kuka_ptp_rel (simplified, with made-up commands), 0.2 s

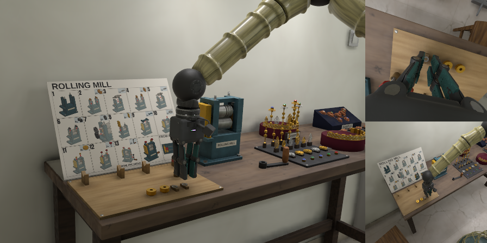R joints 130 26 34 106 123 52 83, 729 -157 51, 0 0 -100, 55 83 0, 18. Torso joints 541. Base. Camera 369 740 400, 37 -90 -22, -92 -39 4

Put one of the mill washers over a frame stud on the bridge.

PTP_REL {A1 -0.86, A2 -0.68, A3 -0.58, A4 -0.02, A5 -0.93, A6 -1.08, A7 0.76}
GRIP(13.8)
